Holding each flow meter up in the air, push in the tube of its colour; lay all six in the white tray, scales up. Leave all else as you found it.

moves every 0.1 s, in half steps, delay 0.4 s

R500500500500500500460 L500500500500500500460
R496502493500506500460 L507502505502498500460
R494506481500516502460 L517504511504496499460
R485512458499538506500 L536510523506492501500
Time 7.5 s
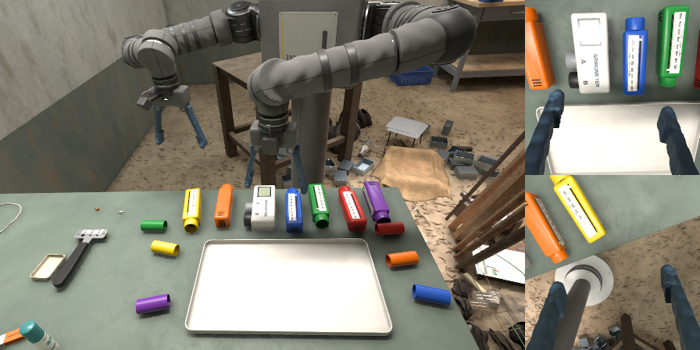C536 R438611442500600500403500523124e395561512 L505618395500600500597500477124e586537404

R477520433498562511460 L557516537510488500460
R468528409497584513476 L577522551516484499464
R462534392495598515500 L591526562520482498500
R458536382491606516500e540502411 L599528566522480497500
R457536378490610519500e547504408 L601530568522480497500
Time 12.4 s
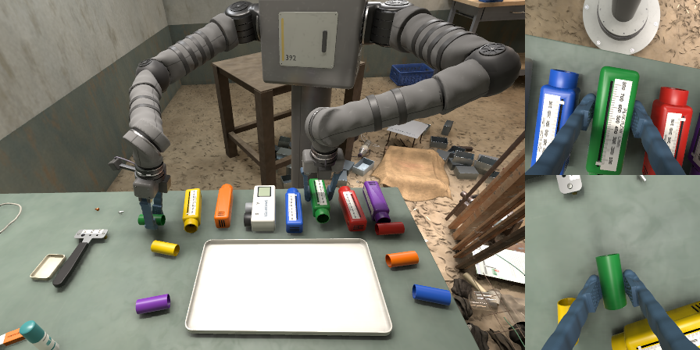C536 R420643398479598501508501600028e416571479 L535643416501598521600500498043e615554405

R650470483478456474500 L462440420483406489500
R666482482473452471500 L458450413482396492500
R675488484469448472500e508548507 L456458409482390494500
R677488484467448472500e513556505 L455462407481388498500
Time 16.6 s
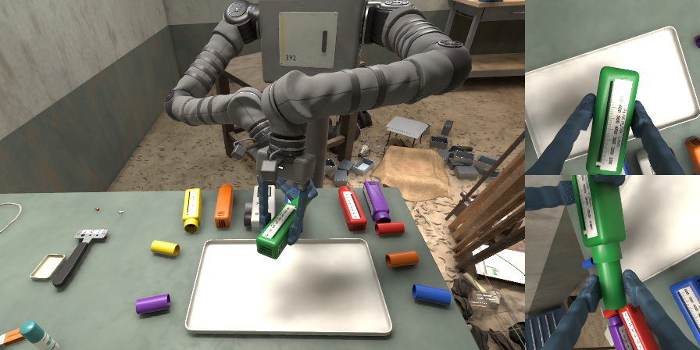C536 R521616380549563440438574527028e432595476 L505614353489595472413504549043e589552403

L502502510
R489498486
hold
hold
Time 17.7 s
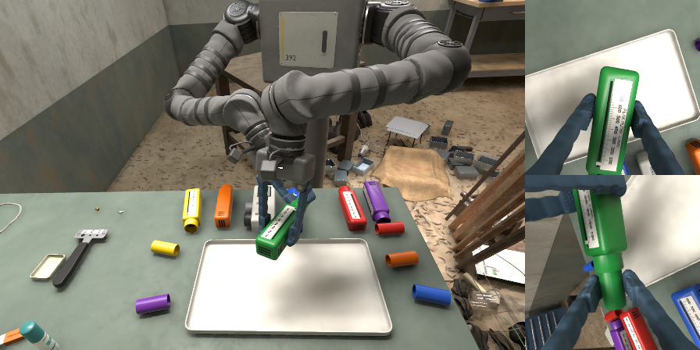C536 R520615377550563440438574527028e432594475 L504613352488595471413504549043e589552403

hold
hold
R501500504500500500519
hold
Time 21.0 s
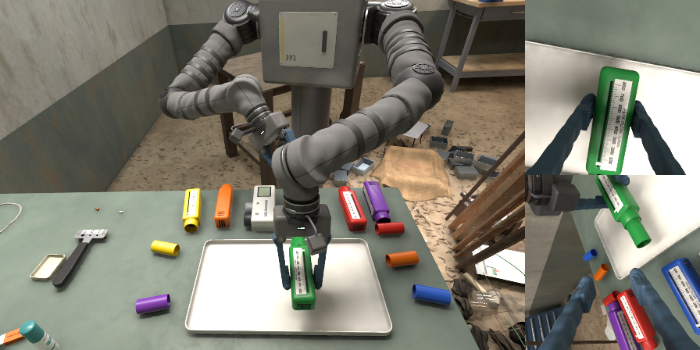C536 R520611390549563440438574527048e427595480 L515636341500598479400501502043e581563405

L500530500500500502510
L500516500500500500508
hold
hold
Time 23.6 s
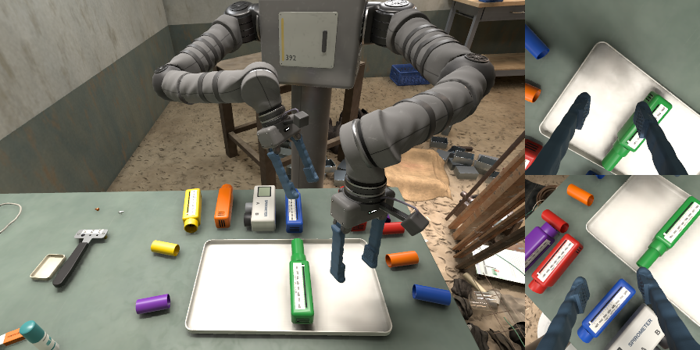C536 R521617393534589469438497422066e433572463 L542624340500599487411494454059e605559404

R492514518501392531500 L620502498511434502500
R491514516504392526500 L615510499509438502500
R491512516505390521500 L596528499509448502500
R491512516508390519500 L574546500506460501500
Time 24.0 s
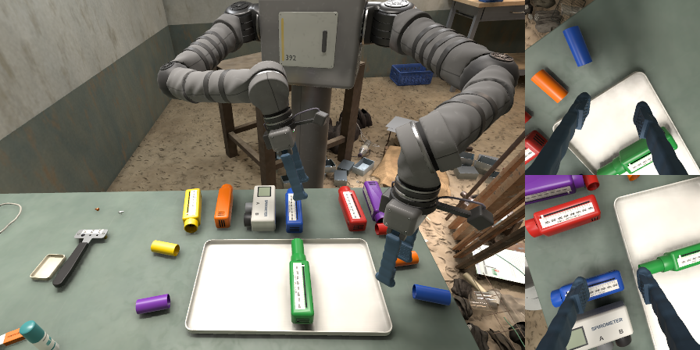C536 R520619396525596485498485401066e441569458 L564625340500600494437495422059e621560407

R489512517511390514500 L545560500504474499500
R489512517513390512500 L522564499
R489516517516394507500 L510550500
R491522516515400505500e552518486 L504534499
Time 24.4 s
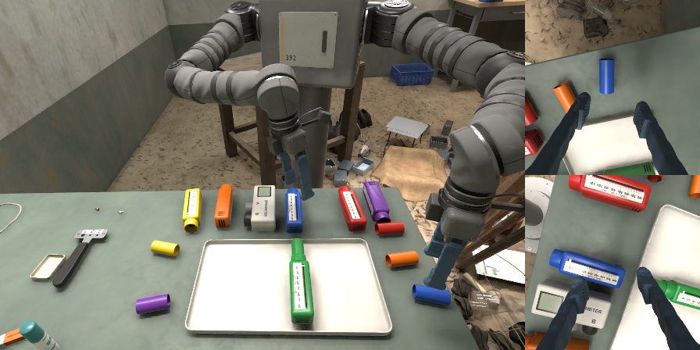C536 R519621398517598497549489413066e446568455 L579626340500600498463498407059e628561409

R493538514515418501500
R494552510512438499500
R495562505508462500500
R497558503
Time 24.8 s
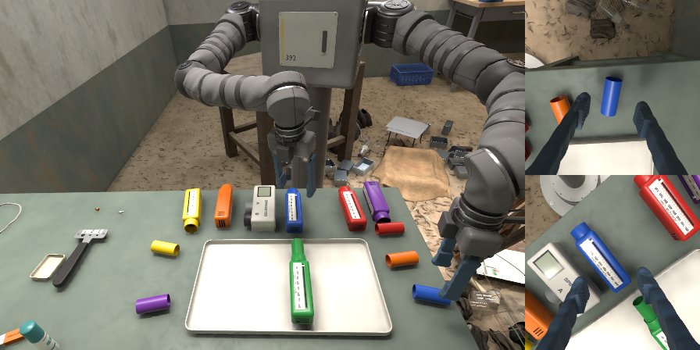C536 R518623400508599511589498455066e454568452 L585635339500600500473500404059e629565410

R500544502
hold
R500512500
hold
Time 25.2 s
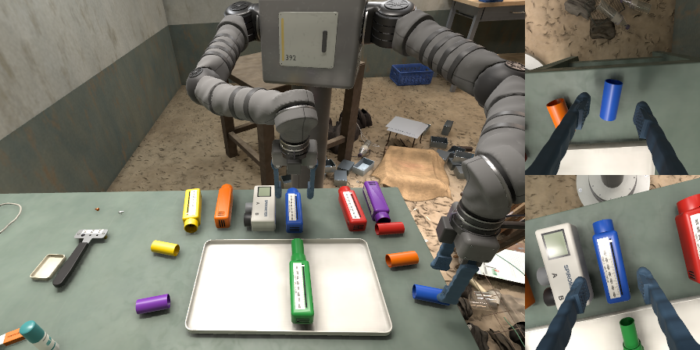C536 R517631402501598521600500494066e461574451 L585637339500600500473500404059e629566411

hold
hold
R500508500 L500510500
R500520502 L498522500
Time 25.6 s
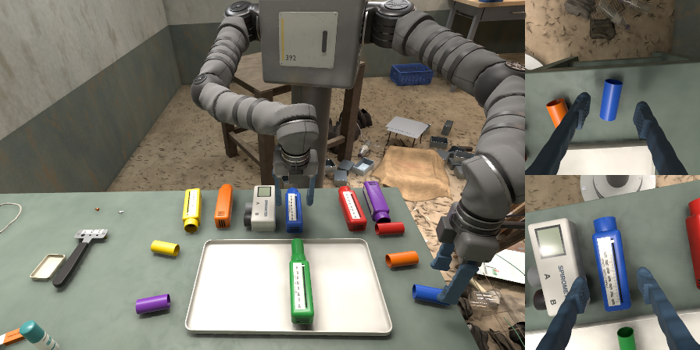C536 R517636402501598521600500496066e462577452 L585637339500600499473500404059e629566411

R500540502 L498542502
R501556504 L498556502502500502500
R499564504498500498500 L498562502
R499560504 L500560500
R499548504 L500546500
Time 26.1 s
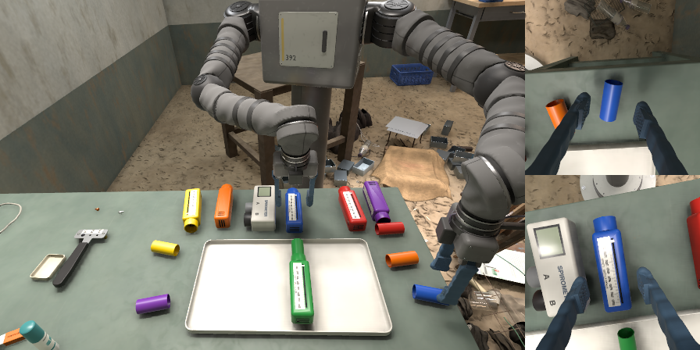C536 R516637402501598521600500495066e462577452 L585638339500600500473500404059e629567411

R500532502 L500532500
L500518500
R500508500500500500500
hold
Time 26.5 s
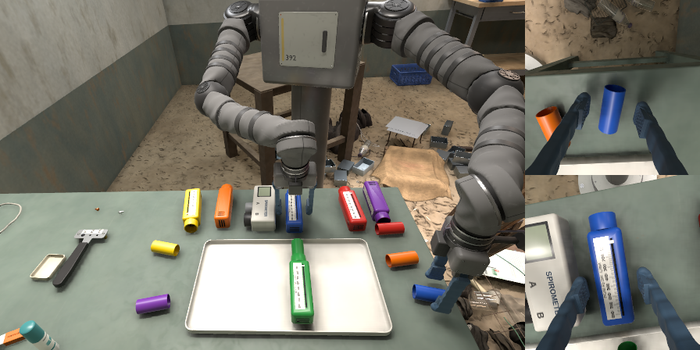C536 R516646403501598521600500495066e463583454 L585647340500600501473501404059e626571411

R500502500500500500465 L500500500500500500460
L500500500500500500460
L500500500500500500460
hold
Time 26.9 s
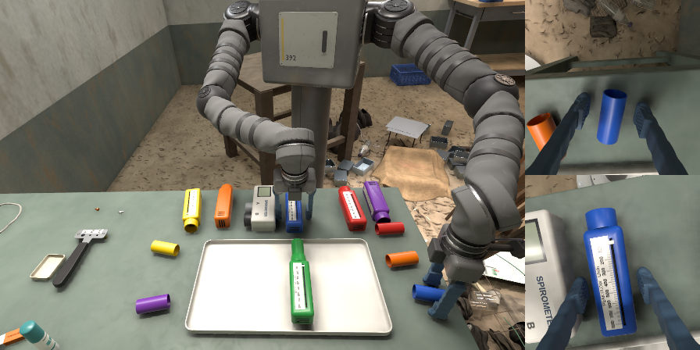C536 R516650403501598520600500495066e463586455 L585651340500600501473501404059e626573411

L500500500500500500460
L500500500500500500476
hold
hold
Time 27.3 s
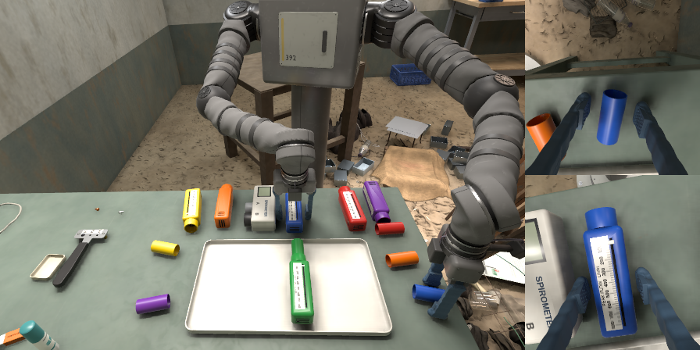C536 R516650403501598520600500495052e463586455 L585651340499600501473500404050e626573411

hold
hold
R500486500 L500486500
R500468500 L500470500
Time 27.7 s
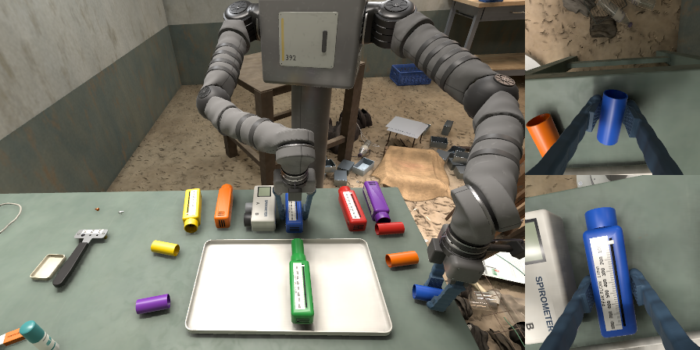C536 R516650403501598520600500495043e463586455 L585651340499600501473500404027e626573411

R500436500 L500438500
R500408500500502500500 L500412500
R501388496498506500500 L497388503
R500384490496516501500 L490382510500498498500
R501402475492534500500 L473390526502496498500
R499426459485556499500 L453408545501494496500
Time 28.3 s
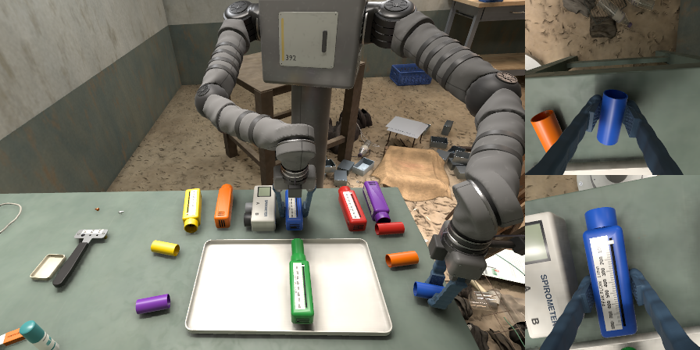C536 R517646403501598520600500495043e462584454 L585648340500600500473500404027e627571411

R500454445479578498500 L431432566501490494500
R502472434474592495500e477492505 L413450581500488492500
R501484428473600490500 L403462589500486492500
R500488424474604485500 L399468590502486491500
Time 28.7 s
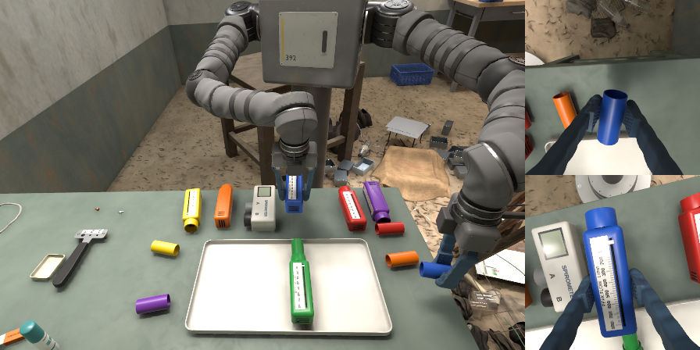C536 R517629402502598517599500488043e458572451 L584630341500600499474499403027e630563410

R498488425475606481500 L401476581503488493500
R500488424476606477500 L406482566501492494500
R498488425479604470500 L420490546
R498488427480602465500 L439496528e459508489
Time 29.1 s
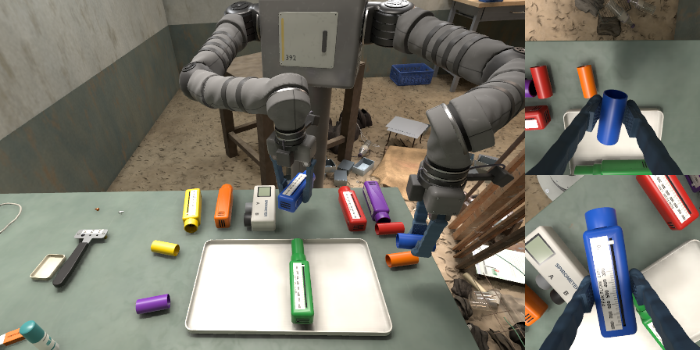C536 R517623393508600503584495446043e455569451 L572621352504600499480500402027e630559410

R498488433482592465500 L462500514500498500500
R497490441486580466500 L479500507
R497492458490558474500 L490500502
R498494472494538481500
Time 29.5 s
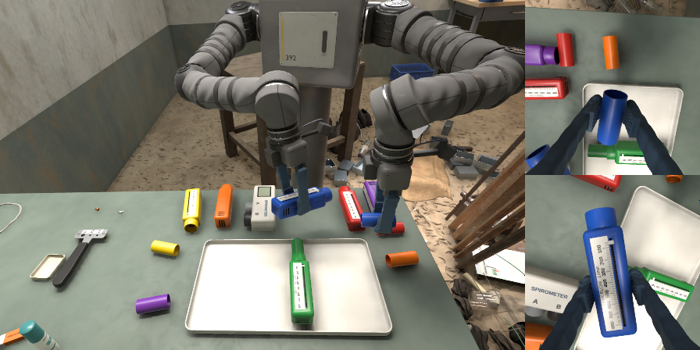C536 R516621380517597482534477409043e450571454 L556617364508600499485500401027e621558407

hold
hold
hold
hold
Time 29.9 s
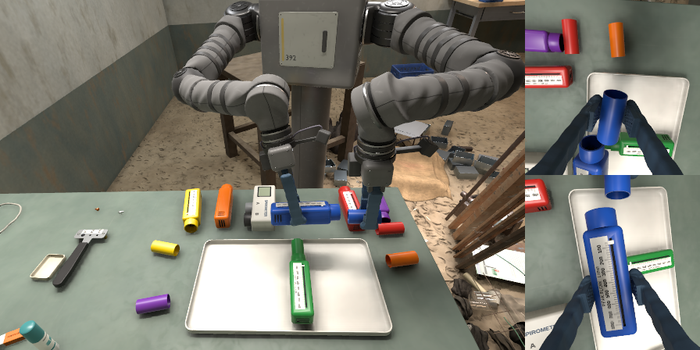C536 R516620371521592468493469405043e449573455 L552617365508600499486501401027e619559407

L498500500
L492500502
L486500501500500502500
L480500502
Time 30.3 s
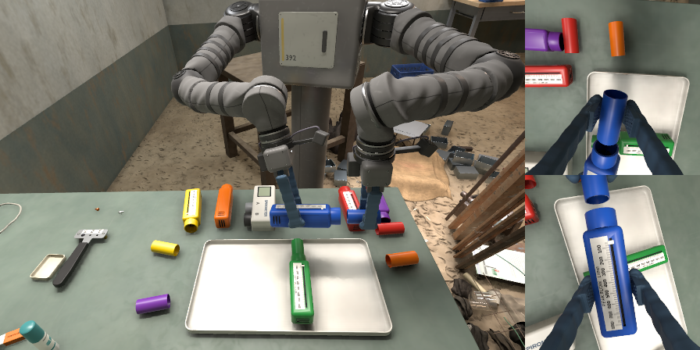C536 R516619370523591464484467407043e448574456 L552617365507600499486501401027e619559406

L480500502
L480502502500500502500
hold
L490500502
hold
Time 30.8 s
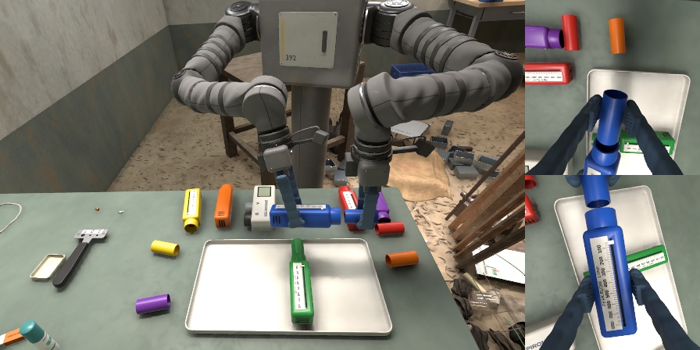C536 R516619370522591464484467407043e448574456 L550617365507600500486501401027e618559406

hold
hold
hold
L492502500
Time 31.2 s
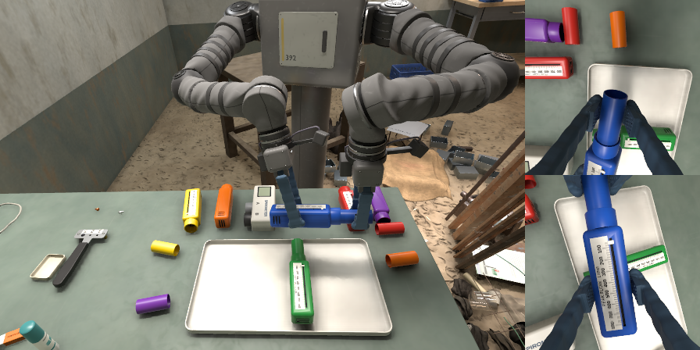C536 R516619370522591464484467407043e448574456 L548617366506600500486501401027e616560406

L484502501
L478502503
L474502504
L472502504
L472502504
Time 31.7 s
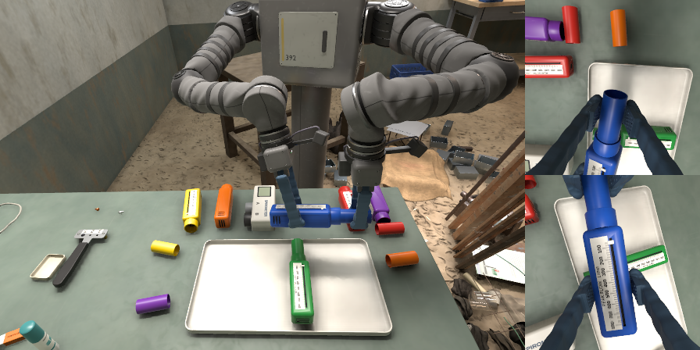C536 R516619370522591464484467407043e448574456 L547617366506600500486501401027e616560406

L475500506
L477500505
R513498501
hold
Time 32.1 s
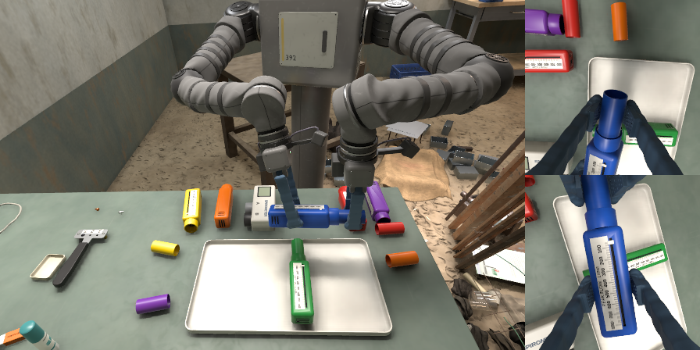C536 R515619369522591464484467407043e447574456 L544618366507600500486501401027e613560405

hold
hold
L498498502
L507498503
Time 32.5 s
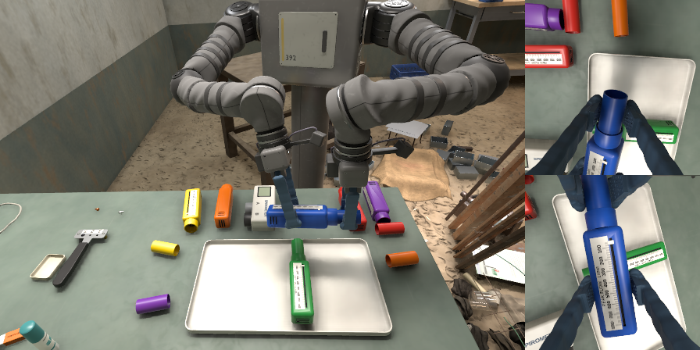C536 R514619369522591464484467407043e447574456 L542618366507600500486501401027e611560405

L513496501
L516498500
L512498499
hold
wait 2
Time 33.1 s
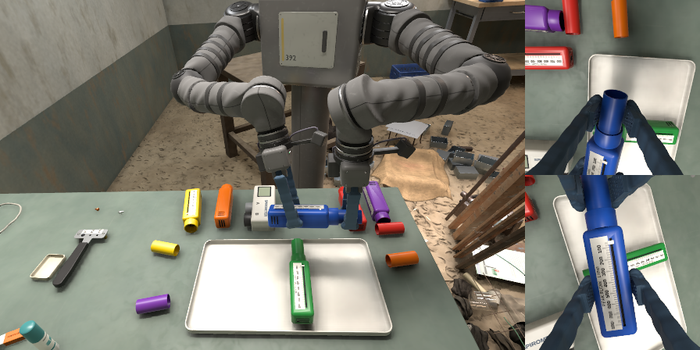C536 R515619370522591465484467407043e448574456 L543618366507600500486501401027e613560405

L504500499500500500521
hold
hold
hold
hold
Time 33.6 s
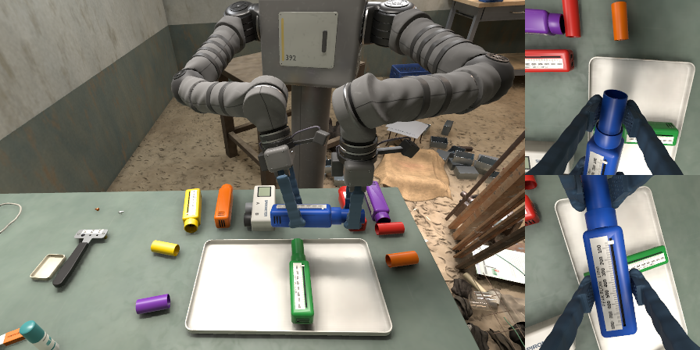C536 R516619370523591465484468407043e448574456 L544618366506600500486501401027e614560405

hold
L502498500
L508490498
R500500500500502500500 L518480496
R496500499502508500500 L534466495
R489502496503516497500 L544456494
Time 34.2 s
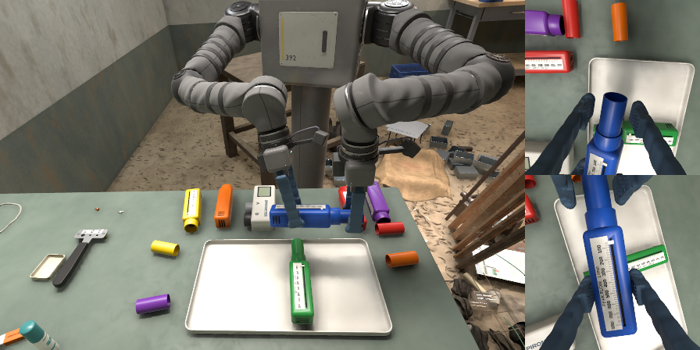C536 R516619370522591464484467407043e448574456 L545617366506600500486501401048e614560405

R472504494511534494500 L542458495
R455508489516556490500 L532466495
R435510486524578487500 L520480496
R425512484525592484500 L510490498
